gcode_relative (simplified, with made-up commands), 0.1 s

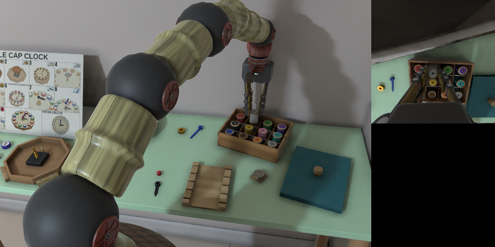R 835 -122 94, -1 1 -100, -8 -100 0, 28. Base. Camera -217 -280 843, 74 29 -61, 33 -94 -5

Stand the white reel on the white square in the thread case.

G91 G1 X-0.2 Y0.2 Z-10.2 A0.0 B0.0 C0.0 S0.0
